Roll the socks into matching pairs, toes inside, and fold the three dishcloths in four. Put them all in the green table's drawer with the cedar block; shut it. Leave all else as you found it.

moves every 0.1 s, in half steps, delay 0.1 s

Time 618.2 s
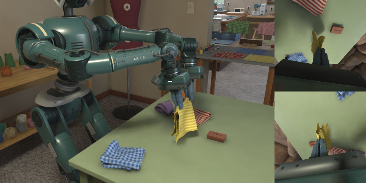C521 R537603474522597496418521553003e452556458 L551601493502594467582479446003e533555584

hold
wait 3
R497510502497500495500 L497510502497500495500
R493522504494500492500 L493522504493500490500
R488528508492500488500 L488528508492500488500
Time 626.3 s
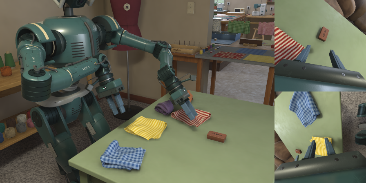C521 R481615491535591477424542549030e423565439 L562623496553575459460479411068e531573592

L536508474512522482500
L527506480512522482500
L517504486511520483500
L508502494507512488500
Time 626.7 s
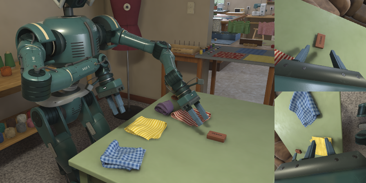C521 R481615491535591477424542549030e423565439 L569625491556572458445494417068e531571587

hold
hold
hold
L513512491503498501496
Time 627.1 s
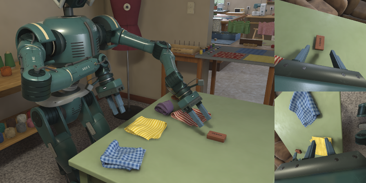C521 R481615491535591477424542549030e423565439 L569625490557570457442498419068e531571587

L528526484504496502490
L532534479505494504500
L533534481506494501500
L528530481
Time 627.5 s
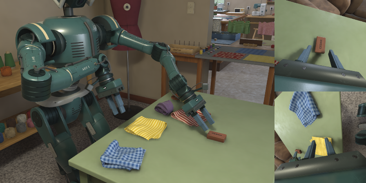C521 R481615491535591477424542550030e423565439 L575630487557573461444499417058e527573578

L524526486
L519520490
L517518489
L511516491
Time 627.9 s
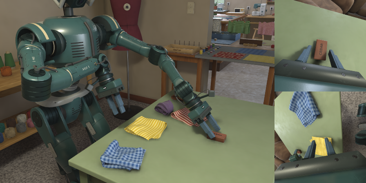C521 R481615491535591477424543549030e423565439 L580635484557573462445500417058e523575572

L507510496
L503504498
hold
hold
